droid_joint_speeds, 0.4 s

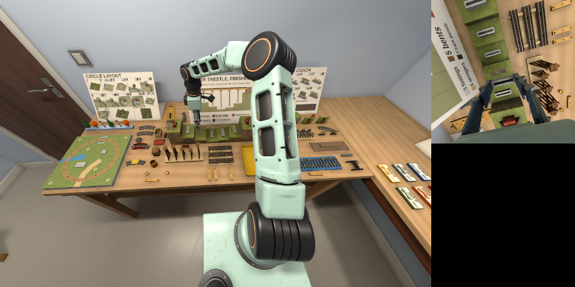R joints 6 50 41 80 -34 63 -49, 576 193 141, -1 0 -100, -100 1 1, 57. Torso joints 430. Base. Camera -5 130 699, 61 -4 -79, -6 -100 0

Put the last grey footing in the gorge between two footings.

[-0.07, 0.27, -0.14, -0.10, -0.12, -0.19, -0.02, 0.62, -0.001, 0.000, 0.000, 0.000]
